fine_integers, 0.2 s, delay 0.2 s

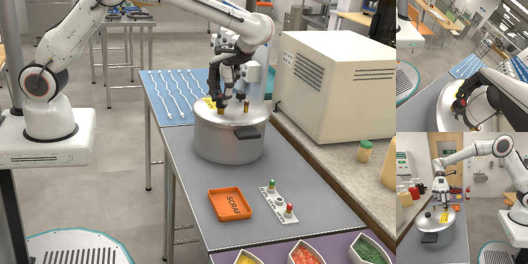R 615 9 233, 1 0 -100, -30 95 0, 26, tips 21 41 176, 34 86 178, 8 90 178, -14 61 79, -31 59 72. Base. Camera 333 -1186 735, 15 87 -46, 99 -15 5
61499,914,23256,-4804,30980,-8,2575,2107,4099,17641,3373,8620,17812,845,8990,17753,-1416,6088,7900,-3139,5924,7181,0,0,0

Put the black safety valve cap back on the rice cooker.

61515,929,22900,-1326,31299,-81,1103,2344,6528,16928,3143,7319,17395,861,7860,17353,-1451,6049,7950,-3086,5921,7182,0,5,1
